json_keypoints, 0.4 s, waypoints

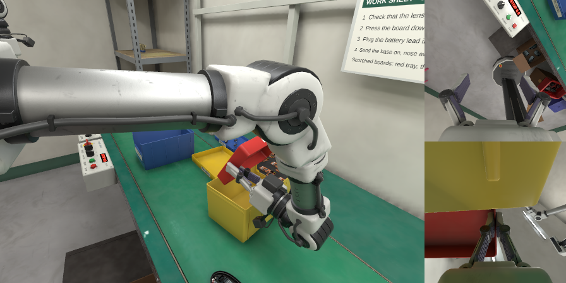R 487 -477 210, 51 83 23, -86 52 0, 2. L 564 247 374, 0 0 -100, 0 -100 0, 96. Camera -9 -546 531, 87 22 -44, 24 -97 -1
{"right": {"points": [426.0, -577.0, 182.2, 496.0, -482.9, 209.7, 477.1, -471.5, 209.8]}, "left": {"points": [563.7, 246.8, 494.2, 563.5, 189.0, 374.0, 563.5, 305.0, 374.3]}}

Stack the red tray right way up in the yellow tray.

{"right": {"points": [446.4, -577.9, 208.0, 510.3, -476.2, 216.6, 492.6, -467.0, 215.5]}, "left": {"points": [563.5, 246.8, 494.2, 563.4, 188.9, 374.2, 563.4, 304.9, 374.3]}}
